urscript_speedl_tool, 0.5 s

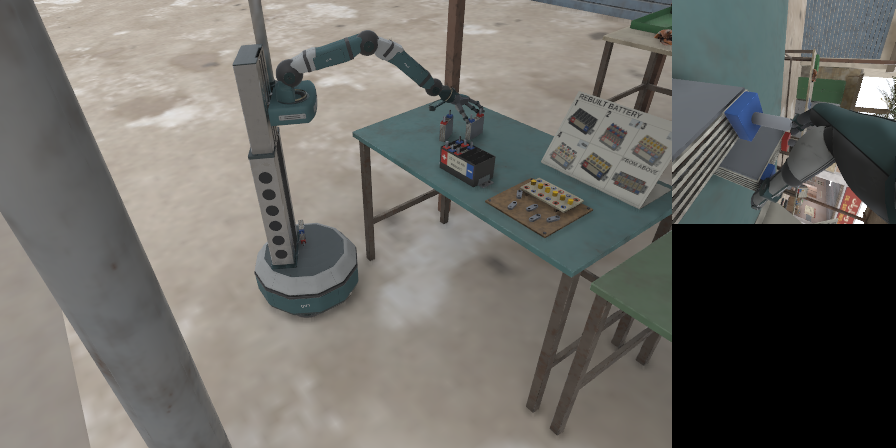R 537 988 2003, 57 67 -49, 65 0 76, 96, tips 15 -12 123, 21 105 124, 4 107 126. Base. Camera 1919, -5 61 79, 100 9 0

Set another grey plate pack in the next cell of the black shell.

speedl(in_tool([-0.056, 0.001, -0.050, 0.00, 0.00, 0.00]), a=5)
rq_move(0)
set_thumb([0.000, 0.000, 0.000])
set_index([0.000, 0.000, 0.000])
set_middle([0.000, 0.000, 0.000])
set_base([0.000, 0.000, 0.000])
